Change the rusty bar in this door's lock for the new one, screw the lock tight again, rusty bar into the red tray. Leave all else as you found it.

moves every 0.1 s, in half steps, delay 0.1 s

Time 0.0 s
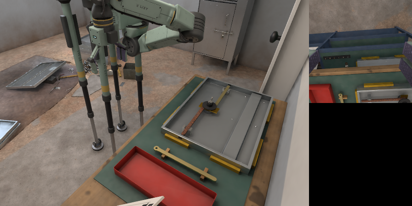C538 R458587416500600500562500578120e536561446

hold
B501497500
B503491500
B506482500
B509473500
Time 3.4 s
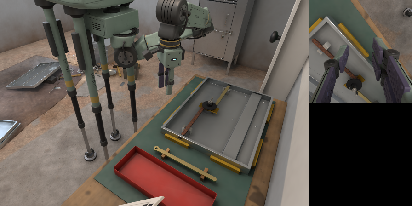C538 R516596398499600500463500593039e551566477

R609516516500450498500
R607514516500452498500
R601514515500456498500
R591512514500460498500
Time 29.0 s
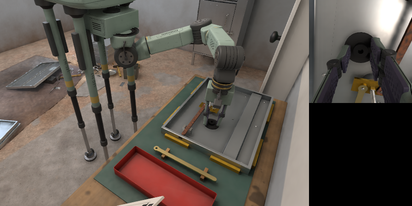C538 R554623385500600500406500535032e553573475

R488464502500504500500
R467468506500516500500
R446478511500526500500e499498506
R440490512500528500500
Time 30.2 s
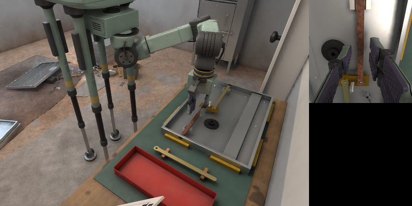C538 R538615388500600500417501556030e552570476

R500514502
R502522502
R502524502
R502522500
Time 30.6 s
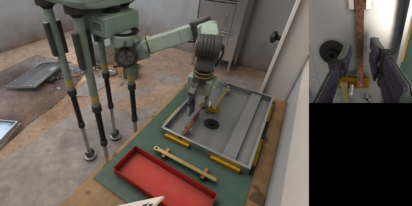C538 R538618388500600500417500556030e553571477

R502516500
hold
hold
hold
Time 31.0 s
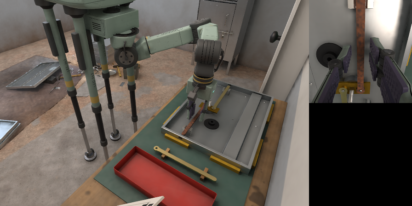C538 R539621389500600500417500556030e553573477

R500500500500500502470
hold
hold
hold
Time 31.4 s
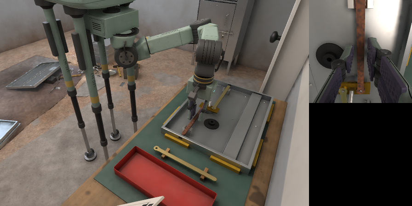C538 R539621389499600500417500556019e553573477

hold
hold
hold
hold
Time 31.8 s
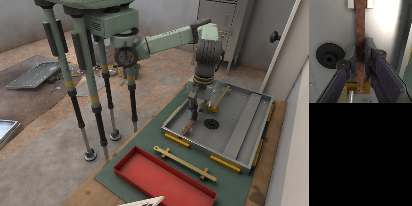C538 R539621389499600500417500556012e553573477

hold
hold
R500486500
R500470500
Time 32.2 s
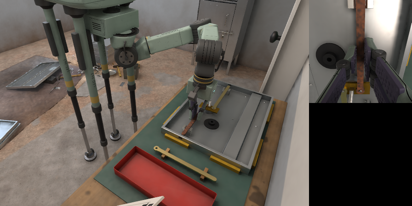C538 R539621389499600500417500556011e553573477

R499450496500498498500
R494440487502492498500
R481444463502474500500
R468458437500456500500
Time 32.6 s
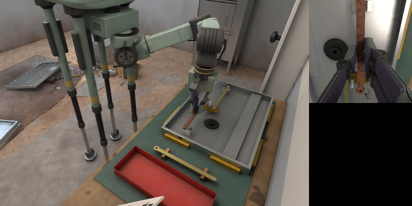C538 R538611387500600500415500553011e552568475

R457478414500442500500
R451490401498434500500
R447498396498430500500e478496394
R446500392498426500500e472506389
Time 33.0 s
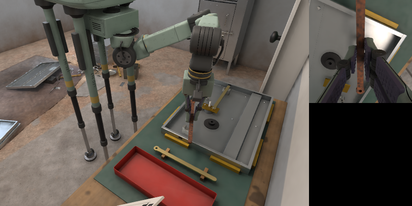C538 R528606366500600501400500507011e546560453

R445502394500426500500e462500392
R447500396498428498500
R447498394498428498500
R449502394498428498500
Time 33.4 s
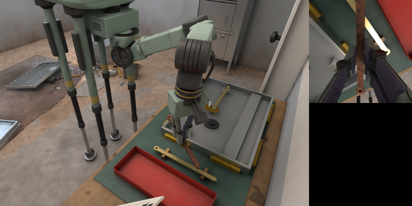C538 R518606347500600501408500462011e539560436

R453508401498432500500
R455516413498440498500
R466528433498454498500
R478538455498470498500
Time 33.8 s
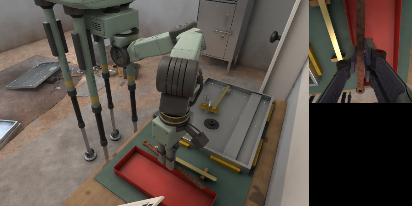C538 R508608328500600501434501425011e526560417

R493536477498484500500
R499524492
R500512500
hold
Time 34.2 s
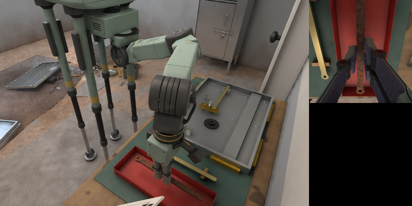C538 R506614324500600500442500419011e522564412

hold
hold
R500512500
R500524500
R500538500
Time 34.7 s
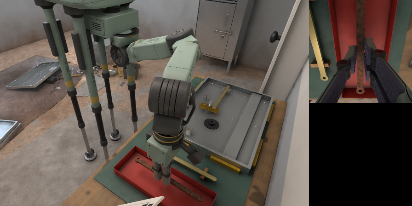C538 R506616324500600500442500419011e523564412

R500542500
R502536500
R502524500498500500511
R500510500
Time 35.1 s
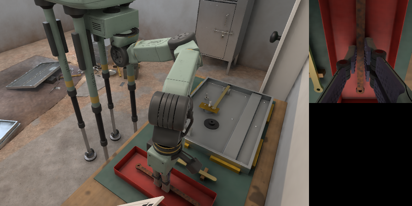C538 R506624324500600500442500419011e525567412

hold
hold
hold
hold
R500488500
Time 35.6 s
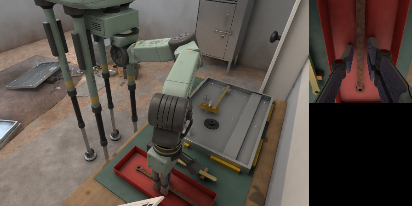C538 R506625324500600500442500419023e525568412

R500476500
R500464502
R503460504
R517464520
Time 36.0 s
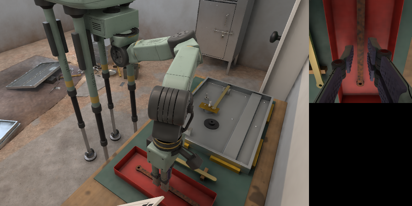C538 R506619324500600500442500419023e525566412

R531474538502498500500
R543486556e548502553
R548494563e555512558
R545500556500498500500
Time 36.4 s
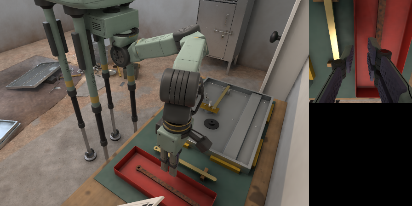C538 R514615334500600500442500418023e532564422

R536502547
R524500531
R514500518
R507500509
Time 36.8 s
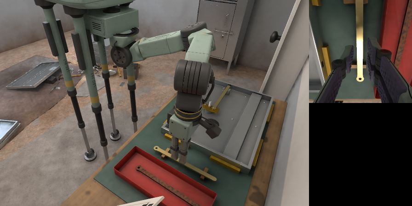C538 R520615341500600500443500418023e537564429

hold
hold
hold
R496508497500498500500
R492518497
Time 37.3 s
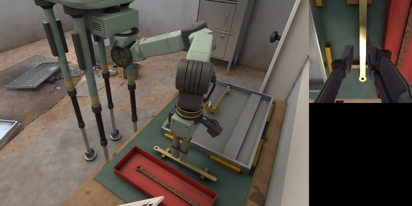C538 R520615342500600500443500418023e538564430

R492532497
R496536497
R500532500
R500522500
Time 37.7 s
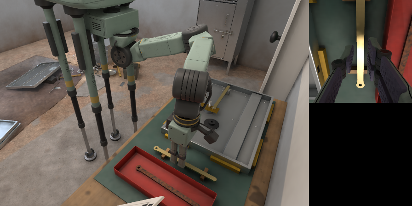C538 R519621341500600500444500417023e538566429

hold
R500502500
R500500500500500500477
hold
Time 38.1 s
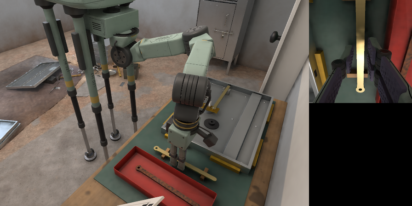C538 R519623341500600500444500417023e539567429

hold
hold
hold
hold
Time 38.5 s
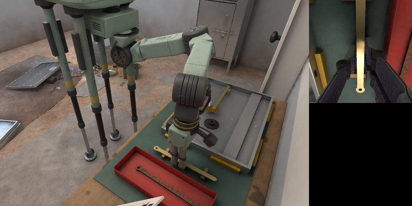C538 R519623341500600500444500417012e539567429

hold
hold
hold
hold
R500488500
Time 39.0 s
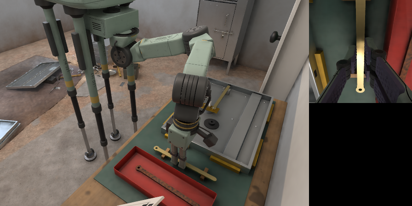C538 R519623341500600500444500417011e539567429

R500474502
R500452502
R501440504500504500500
R510440519500520500500
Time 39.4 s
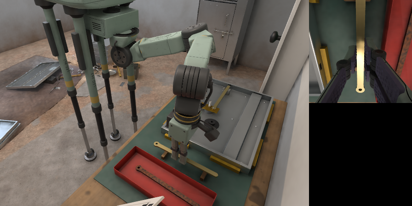C538 R519615342500600500443500418011e537564430

R519450541500540500500
R529468570502564500500
R539482590502582500500
R543494601502592500500
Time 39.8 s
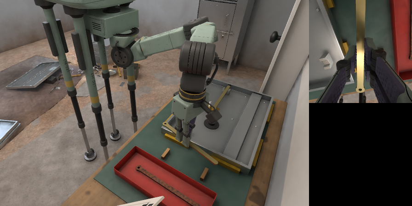C538 R523607352501600500419500441011e540561437

R543498602502596502500
R543500604502598502500
R541500600502594502500
R540504592502586500500
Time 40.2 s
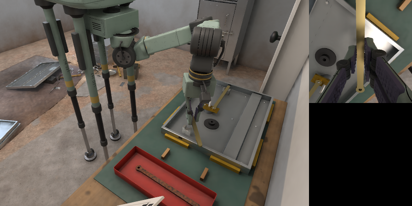C538 R533607375500600499401500512011e551568461

R536510581502576500500e512514580
R528518564502560500500e505508567
R518524545502542500500
R509534523500522500500
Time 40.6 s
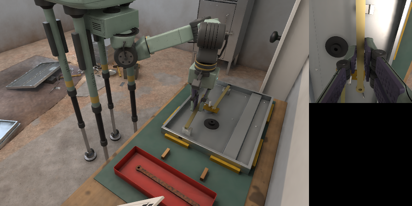C538 R538609388500600500414500551011e552570473

R503540508500508500500
R500534500
R500522498
R500512500
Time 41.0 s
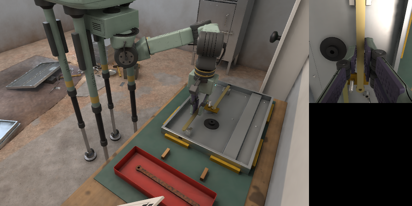C538 R539617389500600500417500556011e554575476

hold
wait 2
R500500500
R502504500
R502506502
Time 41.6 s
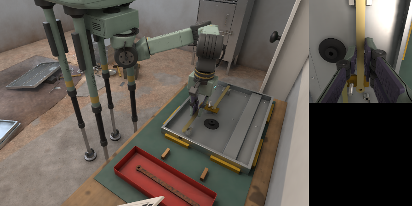C538 R539618389500600500417500556011e554575477

R502510502
R500510500
R500510500
R500510500
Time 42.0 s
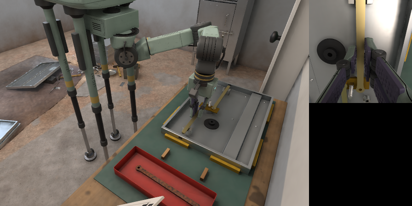C538 R539620390500600500417500556011e554576477

R500512500
R500510500
hold
hold
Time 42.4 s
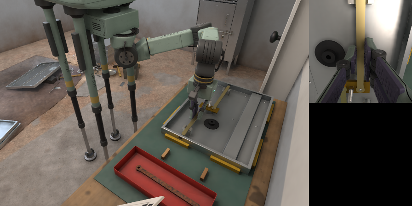C538 R540622390500600500417500556011e554577477

R500500500500500500513
hold
hold
hold
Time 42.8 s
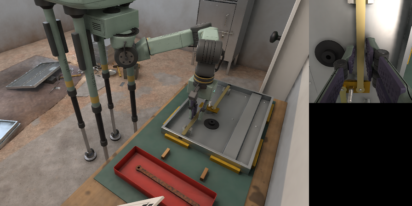C538 R540622390500600500417500556025e554577477

hold
hold
R500490500500500500515
R500480500
R506474497500498500500
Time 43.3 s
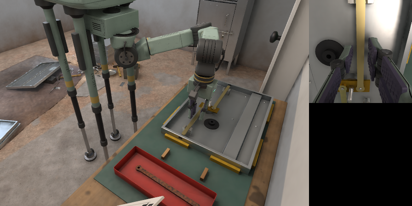C538 R539620390500600500417500556030e554576477

R517476494500492500500
R536482489500482500500
R550490484500474500500
R555496483500474500500
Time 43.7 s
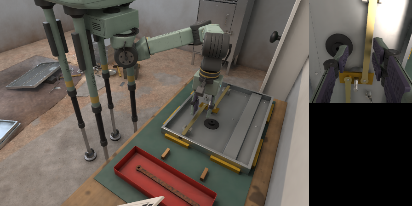C538 R544616388500600500413500549040e554574476

R546500486500478498500
R532500490500484498500
R519500492500490498500
R508500497500496500500
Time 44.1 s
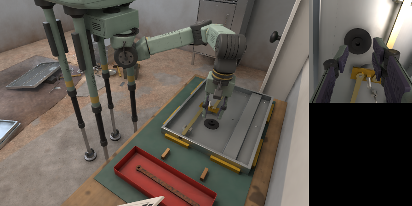C538 R553616385500600500406500535040e553574473

hold
R500500500
hold
R500502500
R500510500
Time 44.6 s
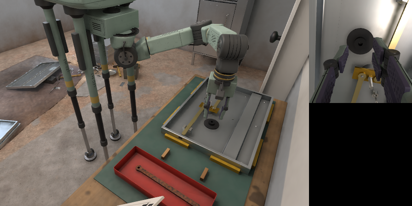C538 R554616385500600500406500535040e553574473

R500520500
R500532500
R502536500
R502532500
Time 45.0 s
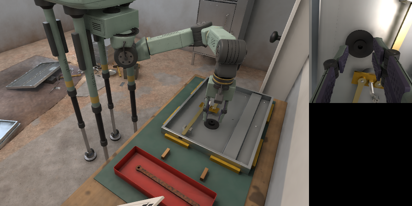C538 R554622385500600500406500535040e554576474

R500520500
hold
hold
hold
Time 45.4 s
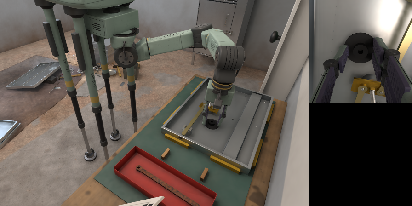C538 R554624385500600500406500535040e554577474

R500500500500500500461
hold
hold
hold
hold
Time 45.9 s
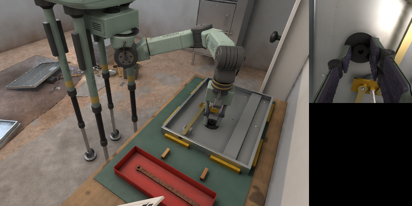C538 R554624385500600500406500535022e554577474

hold
hold
hold
hold
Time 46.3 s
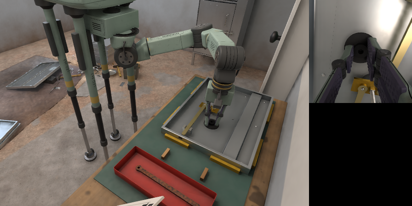C538 R554624385500600500406500535022e554578474

hold
R500488500
R500472500
R500448500
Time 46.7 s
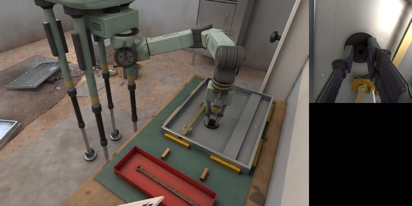C538 R554624385500600500406500535021e554577474

R500432502
R502434514
R502448531
R505468557
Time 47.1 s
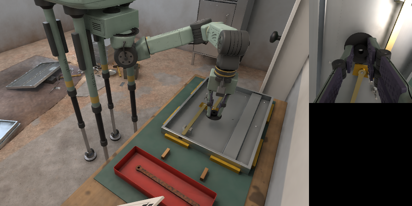C538 R554610387500600500406500535021e552570476

R504484573
R506498575500498500500
R506506561
R503512539
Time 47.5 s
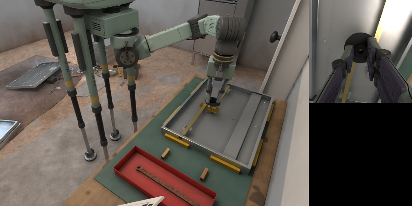C538 R555608401500600500406500534021e551571489

R502514518e495498520
Re497494510
hold
hold
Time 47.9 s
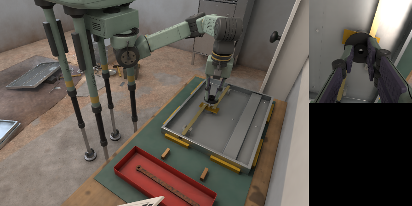C538 R555610405500600500406500534021e550571492

R500500500
hold
R500502500
R500506500
R500510500
R500510500
